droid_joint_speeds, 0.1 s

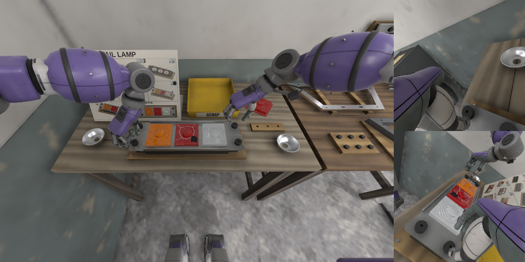R joints 114 45 -123 88 -42 50 102, 464 -155 102, -1 -1 -100, -7 100 -1, 36, tips 15 21 124, 24 72 125, 6 72 125, -10 40 66. L joints 103 40 -109 96 97 -106 -163, 388 236 88, 0 0 -100, 77 -64 0, 35, tips 15 -22 124, 24 -72 125, 6 -72 126, -10 -40 66. Torso joints 507. Base. Head 0 54. Camera 113 0 511, 58 0 -81, 0 -100 0

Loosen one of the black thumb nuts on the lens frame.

[0.13, 0.12, -0.34, 0.45, -0.77, -1.08, 1.75, 0.63, 0.000, 0.000, 0.000, 0.000, 0.000, 0.000, 0.000, 0.000, 0.000, 0.000, 0.000, 0.000, -0.03, -0.03, -0.02, -0.03, -0.04, 0.02, -0.04, 0.63, 0.000, 0.000, 0.000, 0.000, 0.000, 0.000, 0.000, 0.000, 0.000, 0.000, 0.000, 0.000, 0.004, 0.000, 0.000, 0.00, 0.00, 0.00]
